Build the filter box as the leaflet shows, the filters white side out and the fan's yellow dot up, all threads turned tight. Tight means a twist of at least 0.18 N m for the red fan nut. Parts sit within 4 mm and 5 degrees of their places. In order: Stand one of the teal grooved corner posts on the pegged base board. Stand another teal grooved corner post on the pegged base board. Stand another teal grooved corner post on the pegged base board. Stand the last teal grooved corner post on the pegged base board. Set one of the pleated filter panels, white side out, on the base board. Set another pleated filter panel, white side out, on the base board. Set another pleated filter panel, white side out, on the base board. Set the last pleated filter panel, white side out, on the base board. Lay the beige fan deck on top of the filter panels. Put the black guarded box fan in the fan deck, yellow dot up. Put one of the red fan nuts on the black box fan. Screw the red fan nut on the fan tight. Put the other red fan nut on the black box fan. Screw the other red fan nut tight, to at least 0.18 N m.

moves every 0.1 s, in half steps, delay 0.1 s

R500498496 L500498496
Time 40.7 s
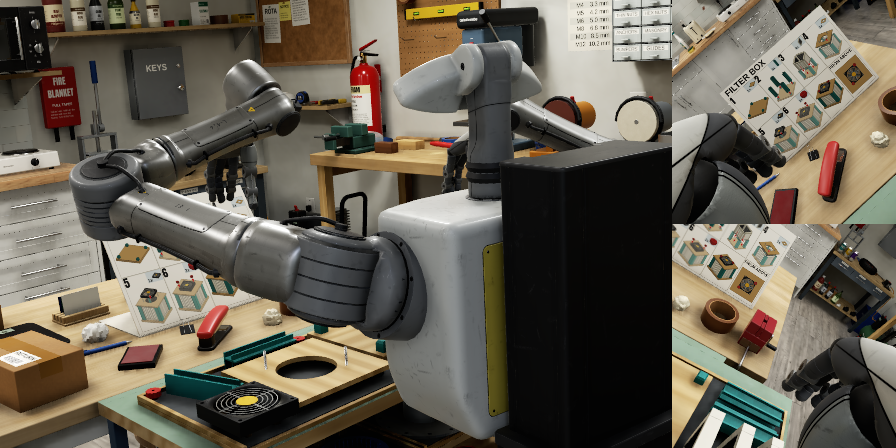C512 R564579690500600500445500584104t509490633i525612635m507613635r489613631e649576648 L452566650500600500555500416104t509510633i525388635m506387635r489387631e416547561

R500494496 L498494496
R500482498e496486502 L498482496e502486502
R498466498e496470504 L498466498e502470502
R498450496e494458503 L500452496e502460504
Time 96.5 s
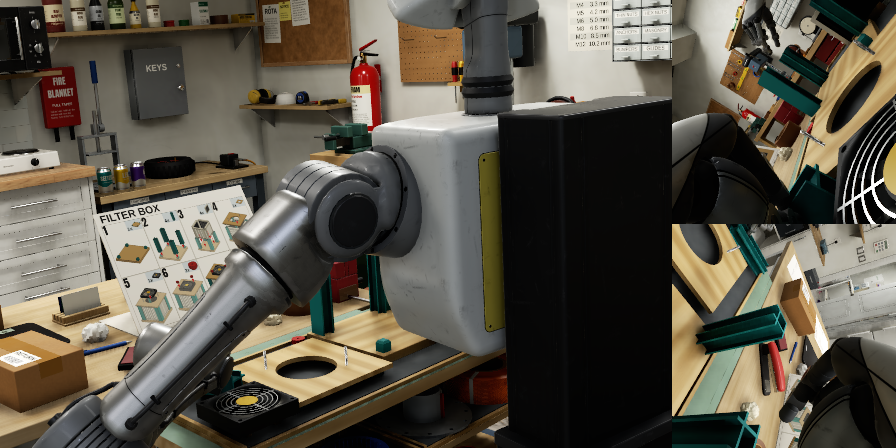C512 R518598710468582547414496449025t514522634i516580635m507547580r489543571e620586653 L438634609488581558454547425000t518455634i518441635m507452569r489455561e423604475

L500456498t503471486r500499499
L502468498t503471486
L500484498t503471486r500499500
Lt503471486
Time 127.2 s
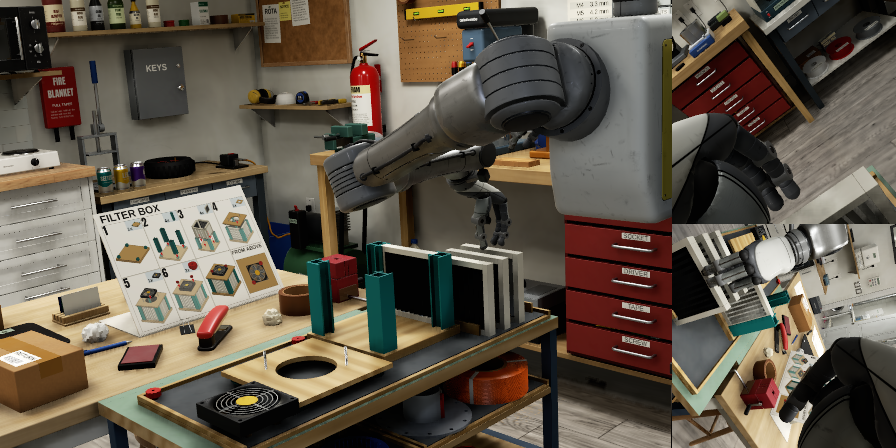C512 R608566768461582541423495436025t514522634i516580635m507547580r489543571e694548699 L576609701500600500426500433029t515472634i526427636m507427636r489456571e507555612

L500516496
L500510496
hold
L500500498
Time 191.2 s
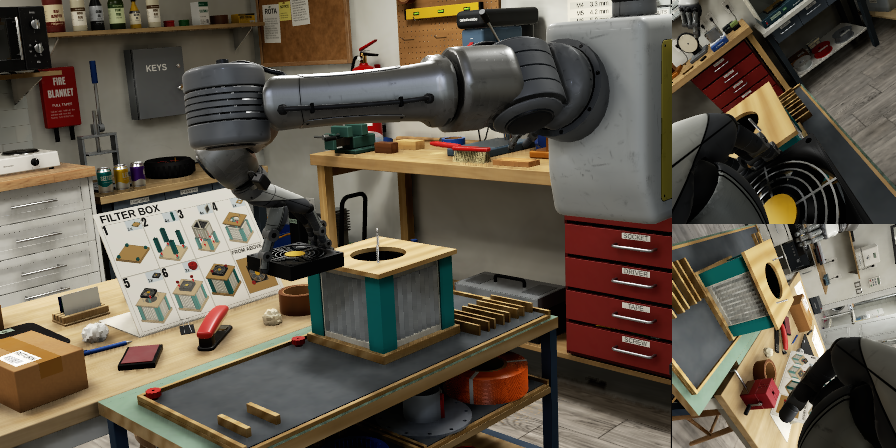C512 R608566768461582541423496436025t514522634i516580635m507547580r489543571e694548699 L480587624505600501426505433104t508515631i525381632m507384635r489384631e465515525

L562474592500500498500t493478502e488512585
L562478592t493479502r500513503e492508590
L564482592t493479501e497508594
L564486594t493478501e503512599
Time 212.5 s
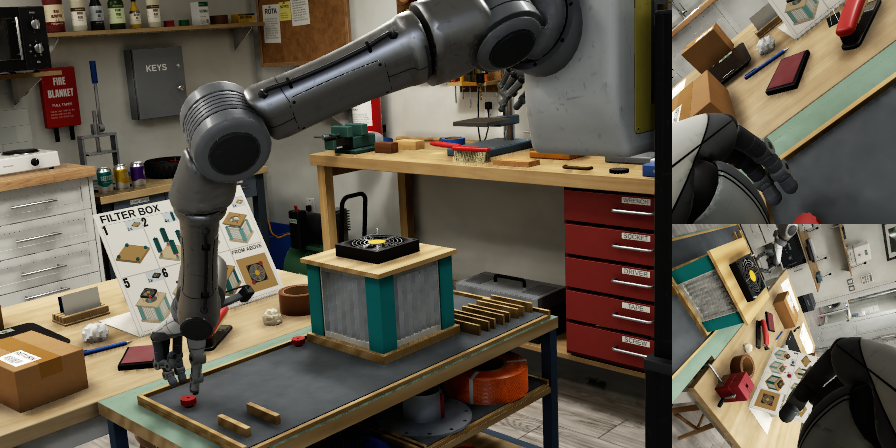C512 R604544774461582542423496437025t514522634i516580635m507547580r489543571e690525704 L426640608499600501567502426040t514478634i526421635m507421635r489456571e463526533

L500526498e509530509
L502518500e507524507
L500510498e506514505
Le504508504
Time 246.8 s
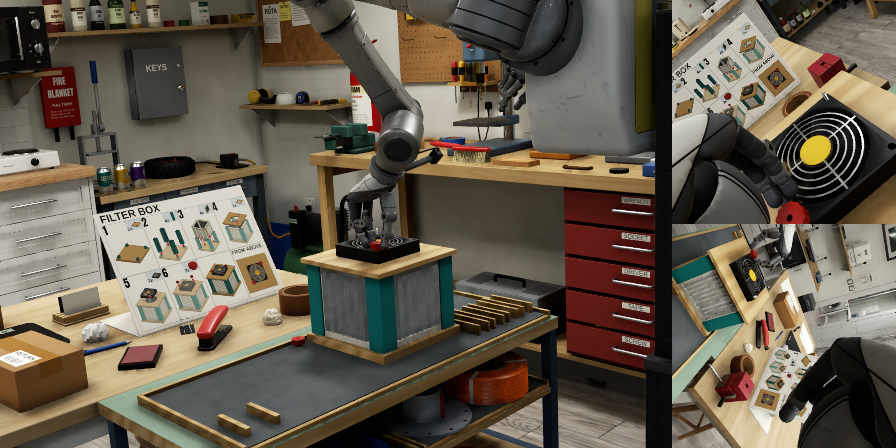C512 R604544774461582542423495437025t514522634i516580635m507547580r489543571e690525704 L514594660500600501571500430033t515474634i525425635m507424635r489456570e493470621

L502500496500388500500
L502498496500386502500
L502498496500386500500
L500500496500386500500
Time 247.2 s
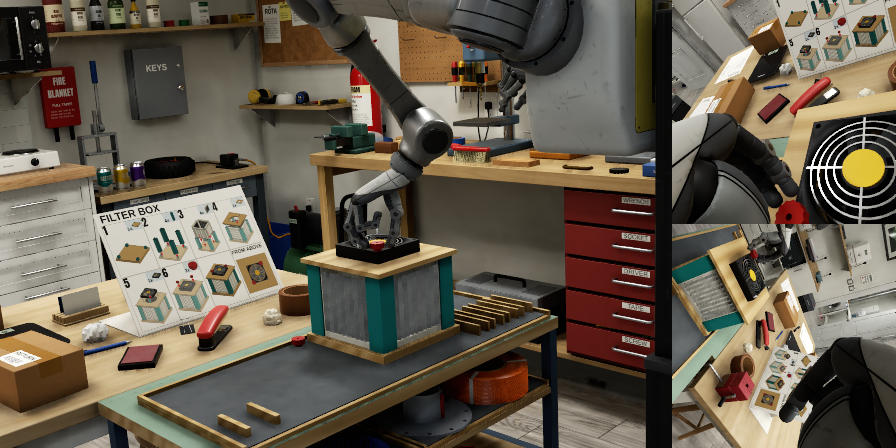C512 R604544775461582542423495437025t514522634i516580635m507547580r489543571e690525704 L514593660499600501600501502033t515474634i525425635m507424635r489457571e497479626

L498500496500388498500
L498500498500388498500
L500498498500388498500
L500500498500388500500
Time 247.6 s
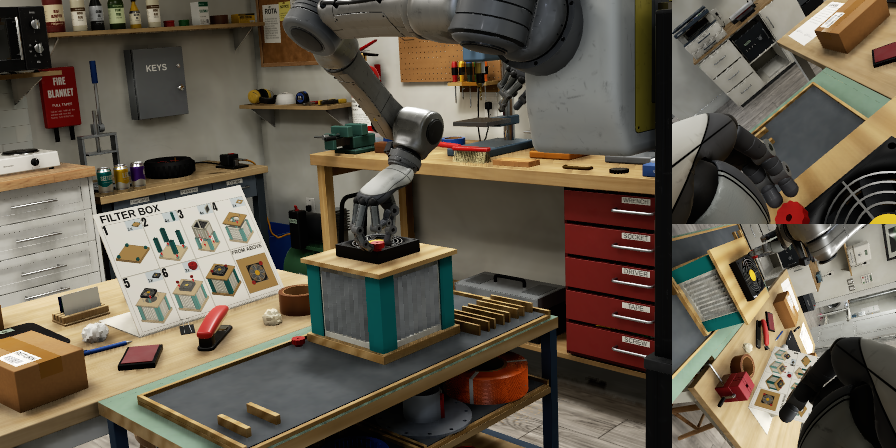C512 R604544774461582542423496437025t514522634i516580635m507547580r489543571e690525704 L514594660500600501567500574033t515474634i525425635m507424635r489457571e495491626

L498500496500388500500
L498500496500388498500
L498500496502388498500t501497500i500503500m500504500e465542465
L496500496502390498500t501495500i500504500m500505500
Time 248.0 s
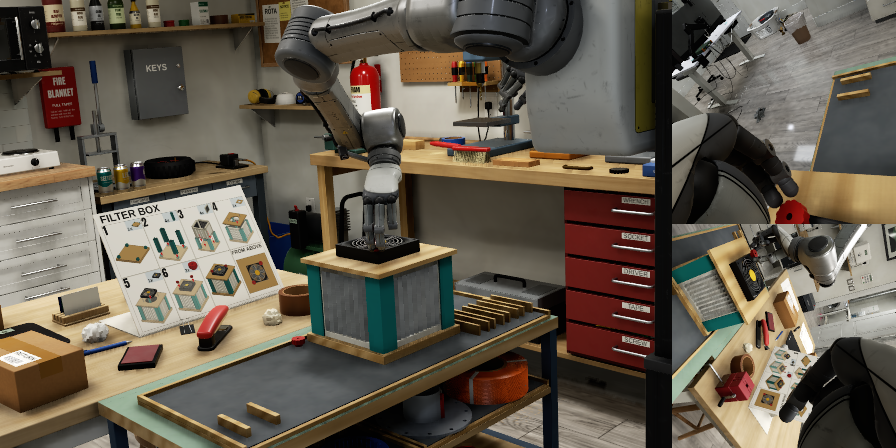C512 R604544774461582542423495437025t514522634i516580635m507547580r489543571e690525704 L514594660499600500493500600032t515473634i525425635m507425635r489457571e489500620

L498498496502414500500i500504500m500505500
L498498496500456500500t501496500i500504500m500505500
L500498498502488498500t500501500i500504500m500505500
Li500504500m500502500
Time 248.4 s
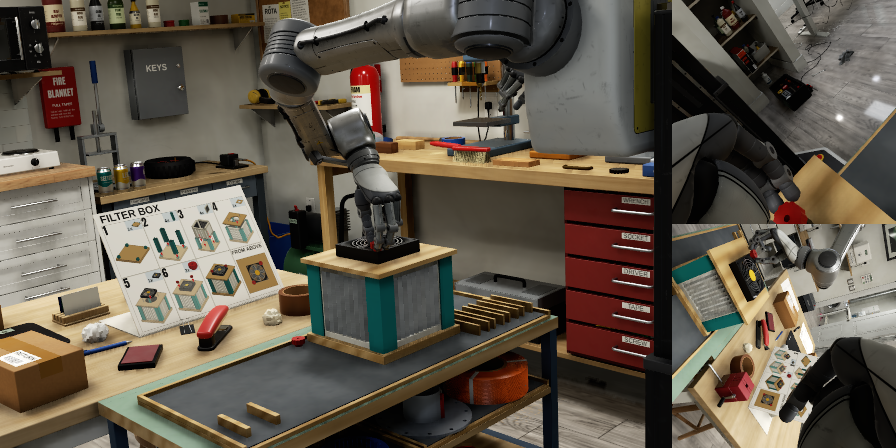C512 R604544774461582542423496437025t514522634i516580635m507547580r489543571e690525704 L514594660499600500455500589023t515470634i525431635m507431636r489457571e484504615

Li500504500m500500499
L498500496500524500500i500505500
L498500496500568500500t501492498i500503499m500505498r500500499
L500498498500602502500t501485497i499505498m499509498r500500497
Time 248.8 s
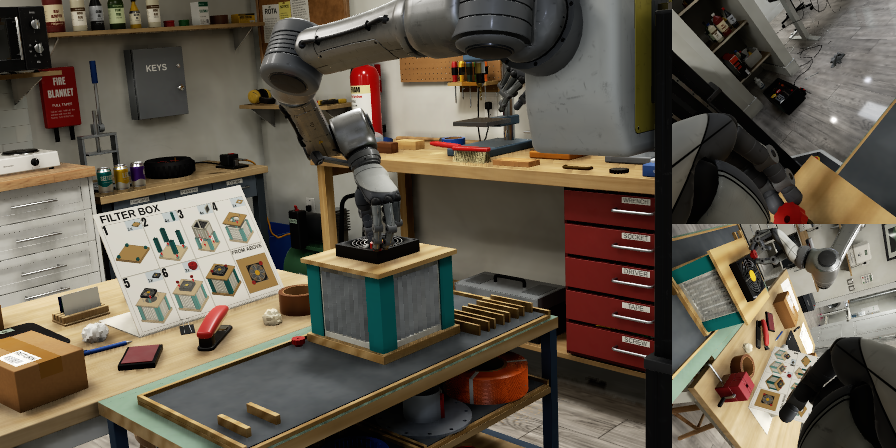C512 R604544774461582542423496437025t514522634i516580635m507547580r489543571e690525704 L514594660500600500474500597022t515471634i526434636m507432635r489457571e486502617

L502496500502614502500t502478493i498508496m499511496
L502496498500616502500t502479494r500500497
L502498496500618502500t502479494i499509497m500512495r500500497e535450531
L500496496500618502500t501480494r500500497
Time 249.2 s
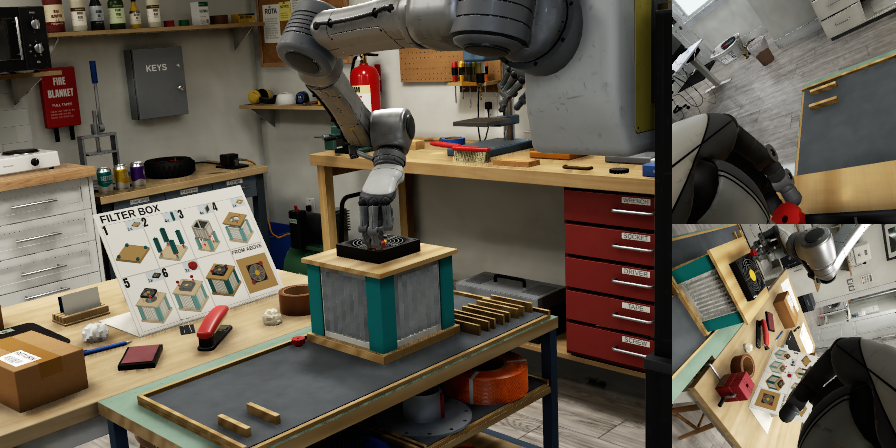C512 R604544775461582542423495437025t514522634i516580635m507547580r489543571e690525704 L514594661500600501552499585019t515468634i525435634m506432635r489457567e493493624

L500496496500616502500t501480494r500500497
L500498496500616502500t501479494r500499497
L500496496500616500500t501479494r500499497
L500496496500616500500t501479493r500499497e504444496
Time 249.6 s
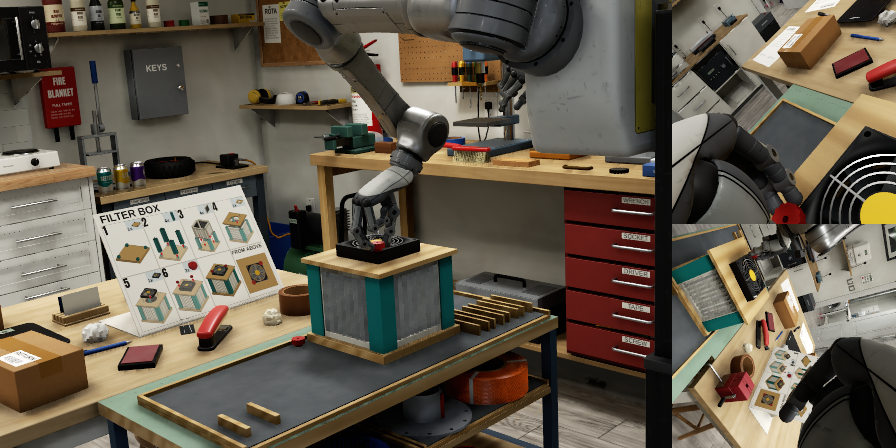C512 R604544775461582542423495437025t514522634i516580635m507547580r489543571e690525704 L514594661501600501598499519019t515469634i526435635m507432635r489456563e496482626

L502498496500616502500t501479493r500499498
L503498494500618502500t501479493
L501498494500618500500t501480493r500498499
L501496494500592500500t500490497i499504499m500506498r500499500
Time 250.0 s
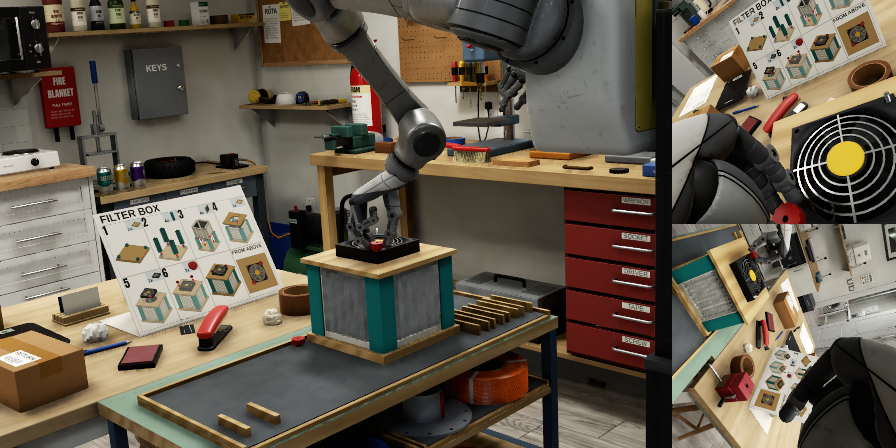C512 R604544774461582542423495437025t514522634i516580635m507547580r489543571e690525704 L514594661501600500581500441018t515468634i526435635m507432635r489454561e494471622

L501496494502548500500t500500501i500501500m500501500r500501500
Lt500501500i500499500m500499500
hold
Lt500500499i500499499m500499499
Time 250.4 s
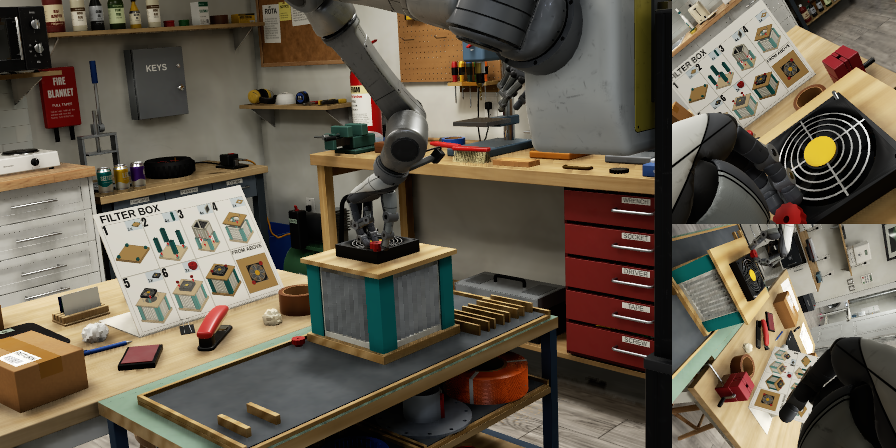C512 R604544774461582542423495437025t514522634i516580635m507547580r489543571e690525704 L514594661500600501566500425022t515471634i526433635m507431636r489455561e492469620

Lt500501500
Lt499504500i500495500m500495500r500500501
Lt499504500i499492501m500494500r500501505
Li499493501m500496500r500501506
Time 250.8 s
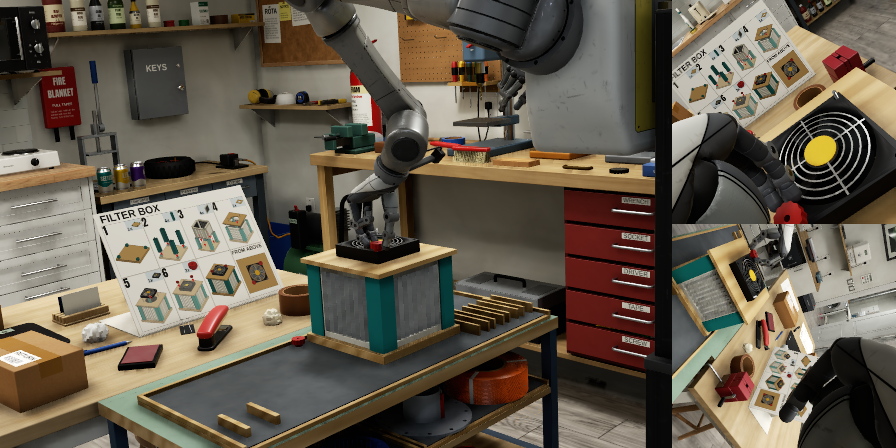C512 R604544774461582542423495437025t514522634i516580635m507547580r489543571e690525704 L514594661501600501567500425031t515474634i526428635m507426635r489456563e492469620

Lt500500501r500501506
L500500496500480500500t500499500i500499500r500500505e511504511
L498500496500446500500r500500504
L500498498500418500500
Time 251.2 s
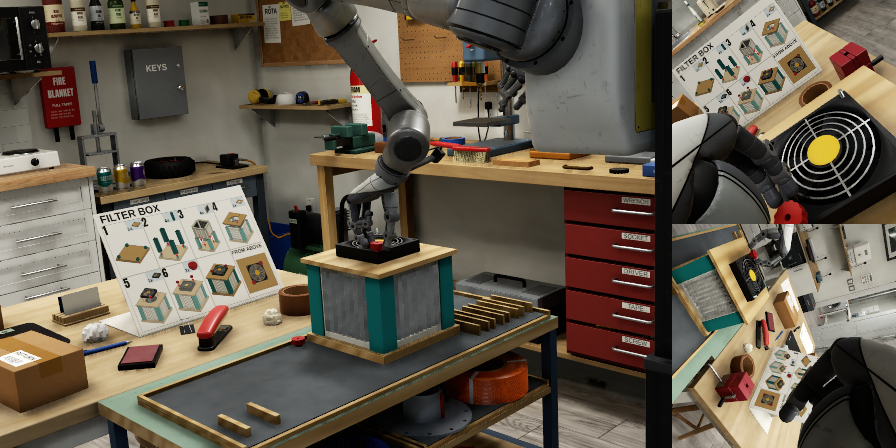C512 R604544774461582542423496437025t514522634i516580635m507547580r489543571e690525704 L514594661501600501578500437033t515474634i526425635m507425635r489456570e494471622

L500498498498404500500
L500500496498400500500
L500500496500398500500
L500498496500398500500
